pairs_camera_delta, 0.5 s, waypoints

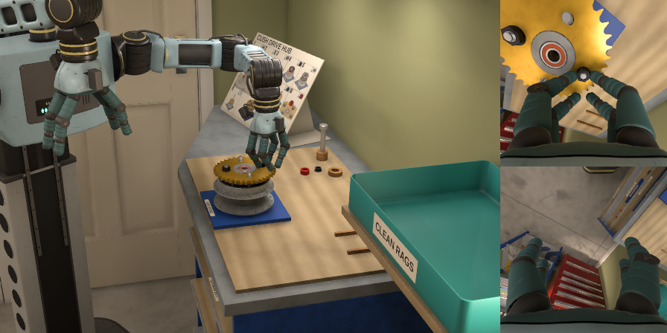R -277 -55 1123, 0 91 41, 72 -28 63, 112, tips 19 -66 131, 19 66 131, -19 66 131, -19 -66 131. L 45 -10 1596, 4 93 37, 72 -29 63, 15, tips 19 15 131, 19 -16 132, -19 -12 131, -19 12 131. Base. Camera 785, 0 -91 -41

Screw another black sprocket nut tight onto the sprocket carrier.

R: position x=+0 y=+0 z=+0 rotation rx=+0.0 ry=+0.0 rz=-0.1 | L: position x=-23 y=+1 z=-2 rotation rx=+0.0 ry=+69.0 rz=+31.3 grip=-15 thumb thumb_x=+0 thumb_y=-10 thumb_z=-5 index index_x=+0 index_y=+19 index_z=-8 middle middle_x=+0 middle_y=+14 middle_z=-7 ring ring_x=+0 ring_y=-14 ring_z=-7 | base forward=+0 left=+0 turn_left=+0.0
